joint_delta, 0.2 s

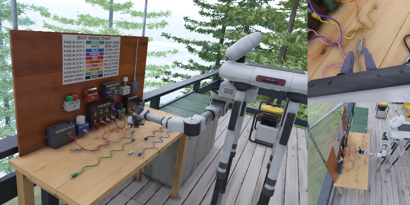R joints -88 84 95 100 64 52 49, 751 193 69, 46 -54 -71, -76 -65 0, 26. Torso joints 617. Base. Camera -52 1485 732, 44 -85 -30, -87 -49 11

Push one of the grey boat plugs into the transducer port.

R540479477415464576607500 B500500500
